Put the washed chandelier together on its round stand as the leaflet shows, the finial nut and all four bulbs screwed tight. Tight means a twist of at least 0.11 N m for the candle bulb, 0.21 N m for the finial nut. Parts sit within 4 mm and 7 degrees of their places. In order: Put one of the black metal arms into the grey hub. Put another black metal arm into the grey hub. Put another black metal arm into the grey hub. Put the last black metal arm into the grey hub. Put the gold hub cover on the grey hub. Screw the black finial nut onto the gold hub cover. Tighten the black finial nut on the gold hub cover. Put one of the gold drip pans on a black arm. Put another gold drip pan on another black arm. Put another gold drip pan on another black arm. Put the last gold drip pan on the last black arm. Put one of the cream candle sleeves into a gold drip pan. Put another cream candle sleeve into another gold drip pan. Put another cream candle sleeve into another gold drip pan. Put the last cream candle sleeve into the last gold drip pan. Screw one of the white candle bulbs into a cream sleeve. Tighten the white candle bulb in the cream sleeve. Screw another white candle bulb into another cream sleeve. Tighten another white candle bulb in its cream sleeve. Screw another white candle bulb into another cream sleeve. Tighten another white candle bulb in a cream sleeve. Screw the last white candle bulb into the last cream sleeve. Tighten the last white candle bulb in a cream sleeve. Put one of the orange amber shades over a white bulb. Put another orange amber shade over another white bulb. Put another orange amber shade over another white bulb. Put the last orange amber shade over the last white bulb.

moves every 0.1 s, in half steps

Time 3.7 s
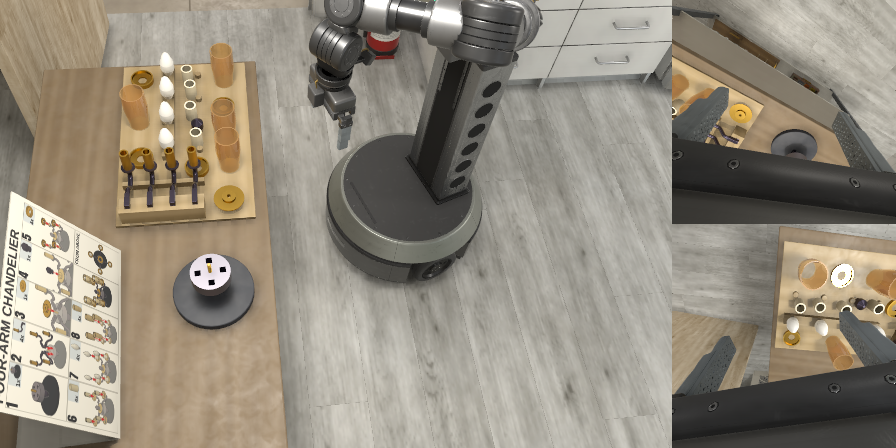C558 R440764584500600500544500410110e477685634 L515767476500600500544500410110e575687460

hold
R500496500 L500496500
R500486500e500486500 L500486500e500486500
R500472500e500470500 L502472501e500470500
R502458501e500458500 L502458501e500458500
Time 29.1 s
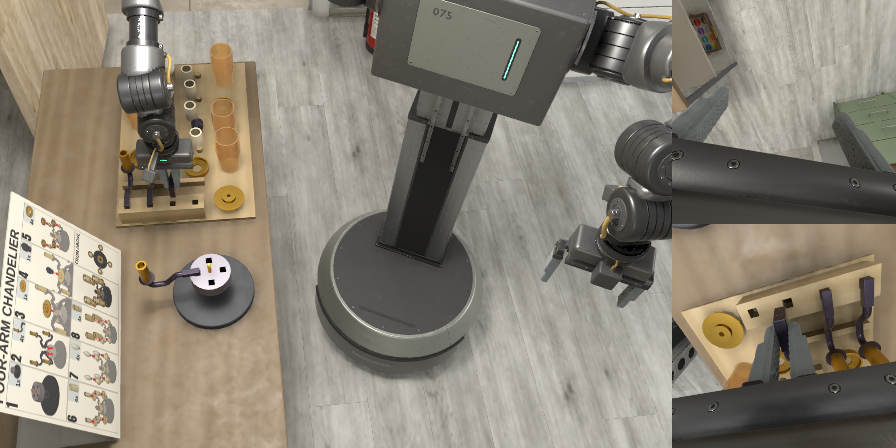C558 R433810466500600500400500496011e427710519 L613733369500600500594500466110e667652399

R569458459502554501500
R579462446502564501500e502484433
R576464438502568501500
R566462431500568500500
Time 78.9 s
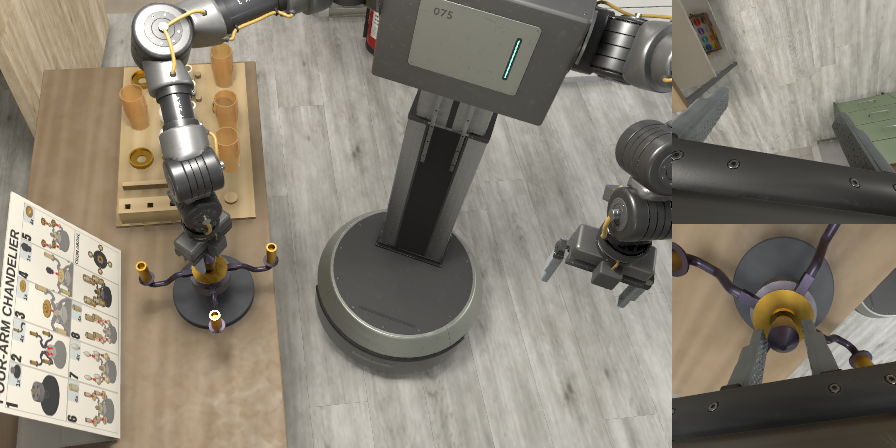C558 R457805416500600500550500587037e442705467 L613733369500600500594500466110e667652399

R501500503499384502500
R501500503500386500500e505480494
R498500504500386500500
R497498501500386500500e500492500
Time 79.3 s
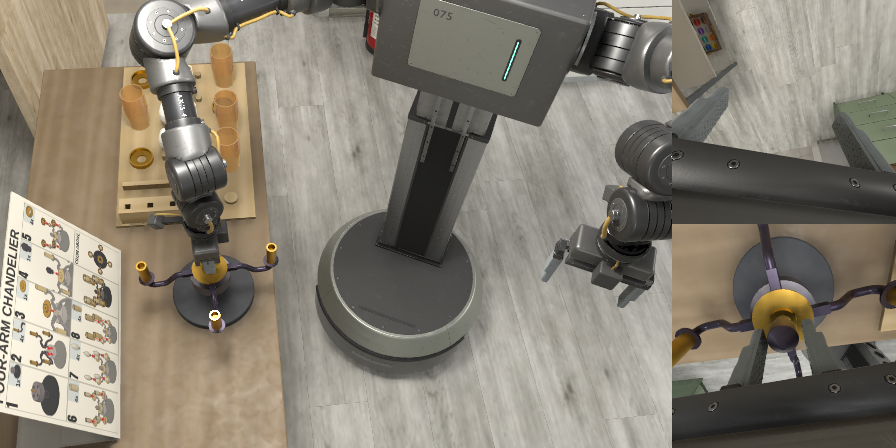C558 R457805416500600500470500595037e443702465 L613733369500600500594500466110e667653399

R499498502500386500500
R499500502500386500500e500500500
R498500499500386500500
R497500501500386500500e499506502
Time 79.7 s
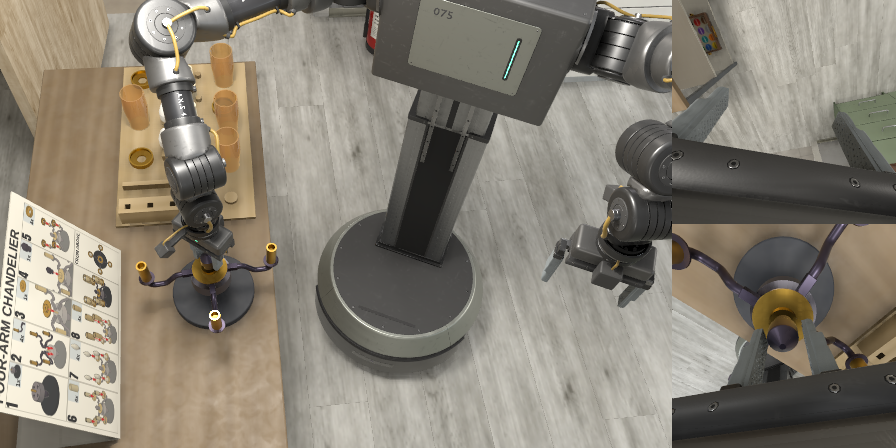C558 R457805416500600500410500544037e443701465 L613733369500600500594500466110e667653399

R498500499500386500500
R500500500500386500500e496506505
R501498498500386500500
R499500502500386500500e500500500
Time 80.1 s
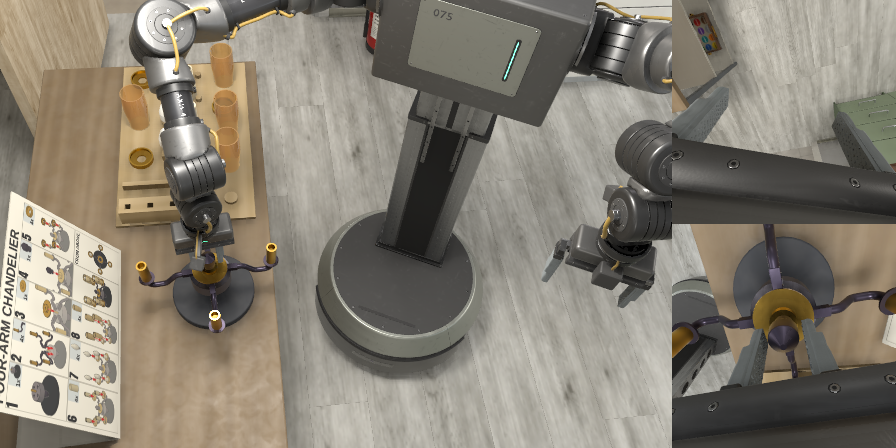C558 R457805416500600500407500464037e443702465 L613733369500600500594500466110e667653399

R501498498500386500500
R500500500500386500500e500504500
R501500498500386500500
R499502502500386500500
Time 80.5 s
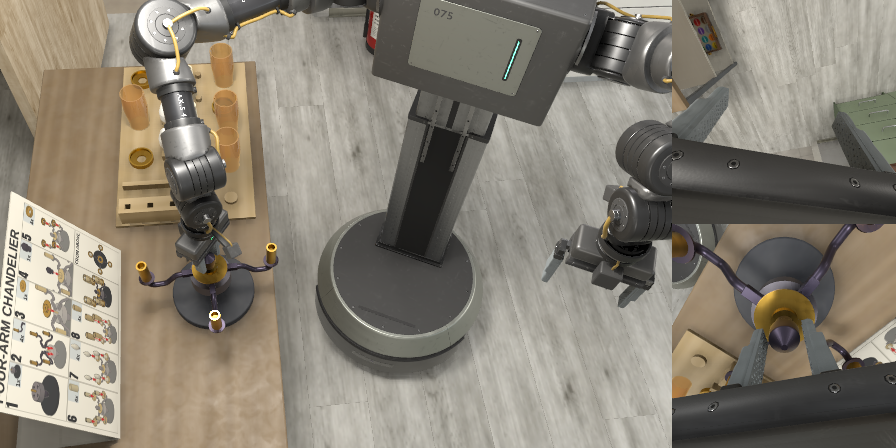C558 R457805416500600500462500408037e443701465 L613733368500600500594500466110e667653399

R501500498500394500480
R500500500500436500500
R500498500500486500500
R501498503500548500500
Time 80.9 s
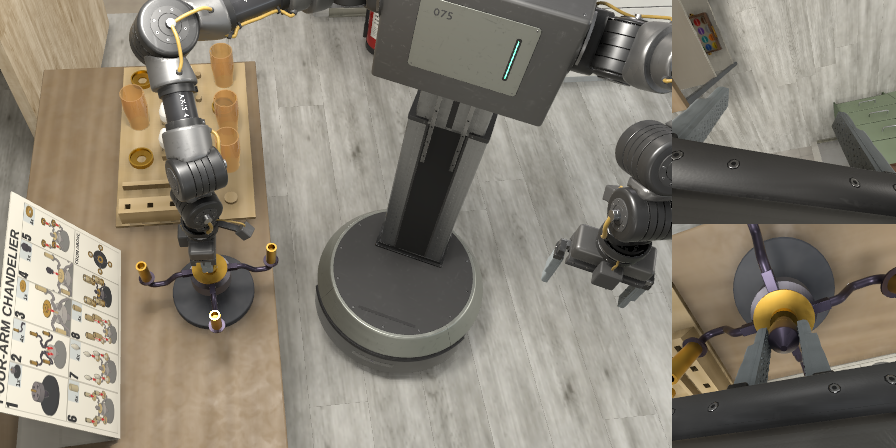C558 R457805416500600500508500400029e444699464 L613733368500600500594500466110e667653399

R501498503500592500500
R500498500500614500500
R500498500500616500500
R500498500498616499500
